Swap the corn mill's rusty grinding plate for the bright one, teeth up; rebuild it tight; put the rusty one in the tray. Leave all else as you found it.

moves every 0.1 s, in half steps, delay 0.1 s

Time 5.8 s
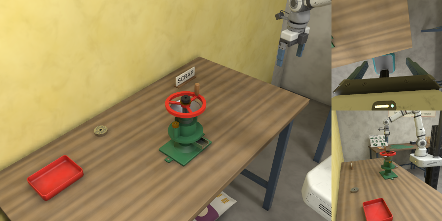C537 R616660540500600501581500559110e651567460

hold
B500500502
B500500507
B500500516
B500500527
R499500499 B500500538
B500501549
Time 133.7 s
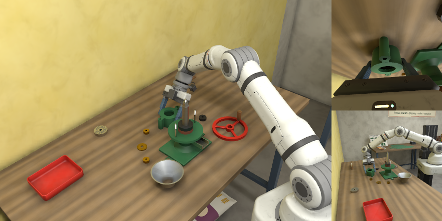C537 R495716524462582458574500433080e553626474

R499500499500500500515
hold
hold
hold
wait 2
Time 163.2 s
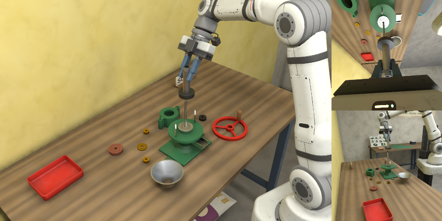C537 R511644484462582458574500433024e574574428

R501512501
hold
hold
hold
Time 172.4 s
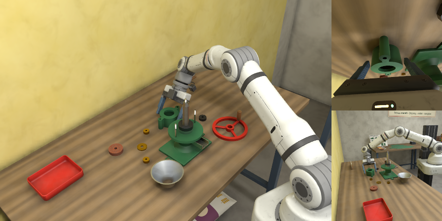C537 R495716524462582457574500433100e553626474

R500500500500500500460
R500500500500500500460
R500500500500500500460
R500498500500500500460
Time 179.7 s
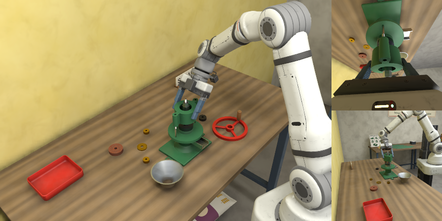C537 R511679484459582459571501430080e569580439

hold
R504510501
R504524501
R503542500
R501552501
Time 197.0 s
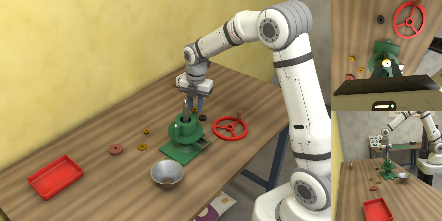C537 R522685496500600500581500441024e566577431

R500500500500620497500
R500500500501618499500
R500500500501618499500
R500500500501620499500
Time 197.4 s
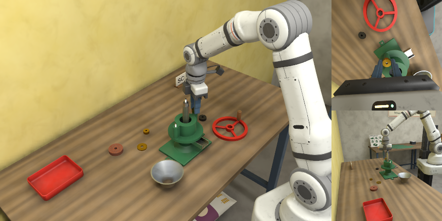C537 R522685496500600500511500401024e565577431

R500500500501620499500
R500500500501610499500
R500500500501572499500
R500498500501530499500
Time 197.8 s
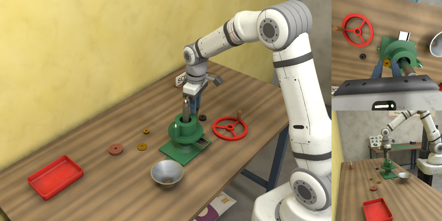C537 R522685496500600500437500422024e566577431

R500498500501506499500
hold
hold
R500500500500500500510
R500500500500500500509
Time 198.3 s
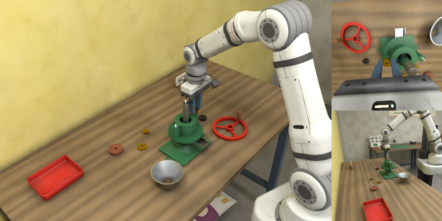C537 R522685496500600500433500426024e565577431

hold
hold
R500500500500492500500
R500500500500454500500
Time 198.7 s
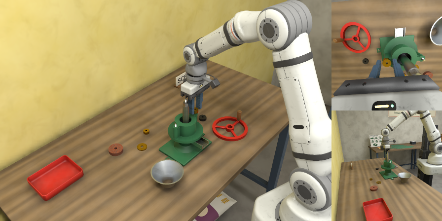C537 R522685496500600500433500426033e565577431

R500500500500412500500
R500498500499386501500
R500498500499380501500
R500500500499380501500
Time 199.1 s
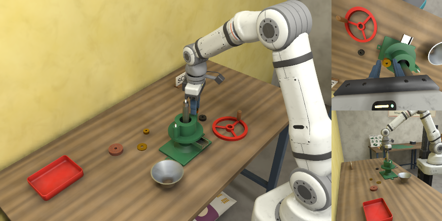C537 R522685496500600500487500401033e565577431

R500500500500380500500
R500500500499380501500
R500500500499382501500
R500500500499382501500
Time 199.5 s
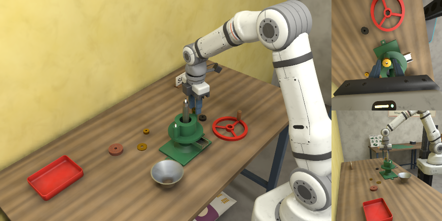C537 R522685496500600500565500424033e565577431

R500500500500380500500
R500500500499380501500
R500500500499380501500
R500500500499380501500
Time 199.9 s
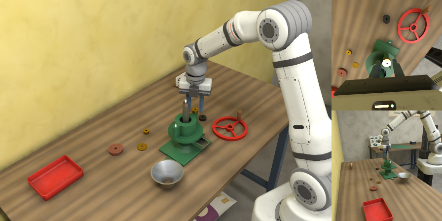C537 R522685496500600500600500498033e565577431

R500500500499380501500
R500500500499382501500
R499500501500382500500
R500498500501380501500
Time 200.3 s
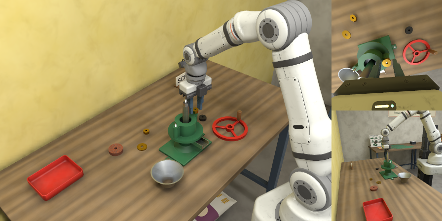C537 R522685496500600500569500572033e565577431

R500498500499380501500
R500500500499380501500
R500500500499380501500
R500500500500380500500
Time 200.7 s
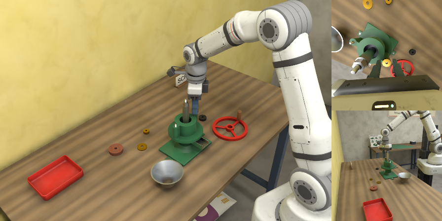C537 R521685496500600500492500600033e565577431

R500498500500382500500
R500500500499382501500
R500500500499388501500
R500500500499426501500
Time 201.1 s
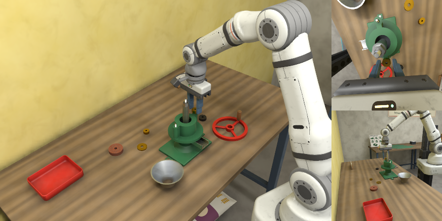C537 R522685496500600500421501561033e565577431

hold
R500500500500494500500
R500500500501500501467
hold
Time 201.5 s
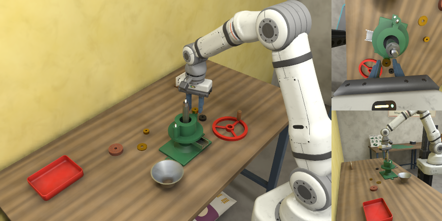C537 R522685496500600500409501541033e565577431

hold
hold
hold
hold
